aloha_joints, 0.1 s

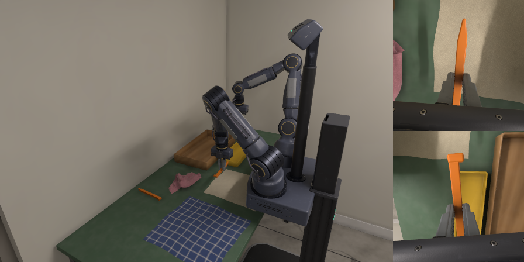R joints 0 8 6 112 -23 64 -79, 378 -237 289, 0 0 -100, 100 9 0, 13. L joints -19 47 15 113 -46 41 -17, 363 9 119, -1 0 -100, -100 -4 1, 13. Torso joints 584. Base. Camera -215 1195 922, 48 -78 -40, -86 -51 -4
[-0.328, 0.827, 0.265, 1.978, -0.797, 0.720, -0.300, 0.12, 0.003, 0.138, 0.100, 1.955, -0.405, 1.117, -1.373, 0.12, 0.584, 0.000, 0.000, 0.000]

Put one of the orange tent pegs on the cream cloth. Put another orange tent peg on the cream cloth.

[-0.389, 0.951, 0.202, 1.952, -0.883, 0.624, -0.234, 0.00, 0.003, 0.137, 0.100, 1.955, -0.404, 1.117, -1.374, 0.00, 0.584, 0.000, 0.000, 0.000]
